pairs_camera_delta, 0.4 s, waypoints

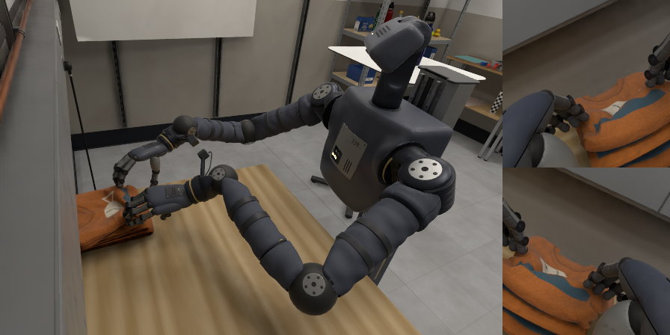R -324 50 884, -29 95 9, -72 -16 -68, 78, tips 15 0 125, 21 93 125, 4 93 125, -13 93 122, -27 92 108. L -265 118 793, -58 63 52, 77 21 60, 77, tips 15 -1 124, 21 -93 125, 4 -93 125, -13 -93 122, -28 -93 108. Base. Camera 637, 11 -83 -55

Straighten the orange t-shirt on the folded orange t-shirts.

R: position x=+20 y=-14 z=+4 rotation rx=+5.5 ry=+6.2 rz=-8.0 grip=+1 thumb thumb_x=+0 thumb_y=+0 thumb_z=+0 index index_x=+0 index_y=+0 index_z=+0 middle middle_x=+0 middle_y=+0 middle_z=+0 ring ring_x=+0 ring_y=+0 ring_z=+0 little little_x=+0 little_y=+2 little_z=+0 | L: position x=+21 y=-11 z=+3 rotation rx=+5.4 ry=+5.9 rz=-7.9 grip=+1 thumb thumb_x=+0 thumb_y=+0 thumb_z=+0 index index_x=+0 index_y=+0 index_z=+0 middle middle_x=-1 middle_y=+1 middle_z=+0 ring ring_x=+0 ring_y=+0 ring_z=+0 little little_x=+0 little_y=-2 little_z=-1
